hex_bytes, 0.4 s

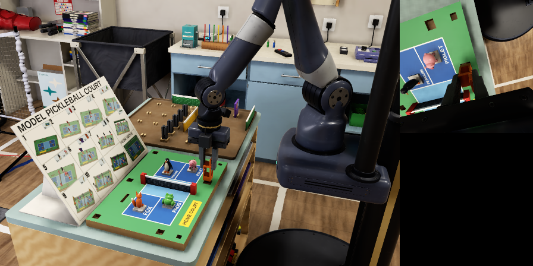R 32 571 947, 0 100 1, 95 0 -32, 23. Base. Camera 656, 1 44 90, 100 -1 0

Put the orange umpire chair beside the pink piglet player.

7F8800835800800800FFF800800800
